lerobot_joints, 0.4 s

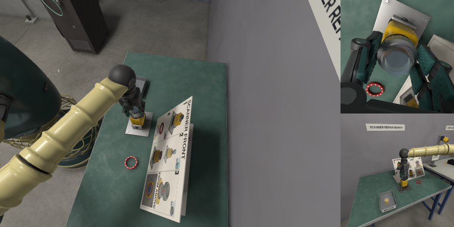R joints 129 50 63 108 114 86 -30, 687 -242 144, 1 0 -100, 99 -15 1, 53. Torso joints 429. Camera 792 -606 813, 7 44 -89, 99 -12 2
{"j1.pos": 128.6, "j2.pos": 49.8, "j3.pos": 63.0, "j4.pos": 108.2, "j5.pos": 113.7, "j6.pos": 86.3, "j7.pos": -29.6, "grip.pos": 47, "t1.pos": 429.3}

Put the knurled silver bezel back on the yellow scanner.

{"j1.pos": 131.5, "j2.pos": 48.5, "j3.pos": 58.6, "j4.pos": 108.2, "j5.pos": 115.1, "j6.pos": 83.8, "j7.pos": 11.6, "grip.pos": 39, "t1.pos": 430.4}
